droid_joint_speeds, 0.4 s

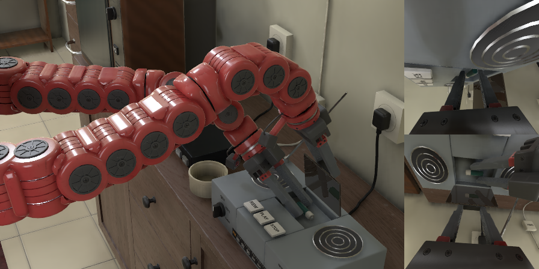R joints 37 32 -19 5 3 -29 2, 819 -261 174, 47 0 -88, 0 100 0, 40. L joints -12 29 -7 1 31 -17 -46, 775 -249 83, 38 -65 -66, 87 50 1, 31. Torso joints 583. Camera 179 -1066 839, 36 78 -51, 90 -43 -1

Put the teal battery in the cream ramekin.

[0.00, 0.00, 0.00, 0.00, 0.00, 0.00, 0.00, 0.53, -0.01, 0.00, 0.01, 0.00, 0.01, 0.00, -0.01, 0.65, 0.000]
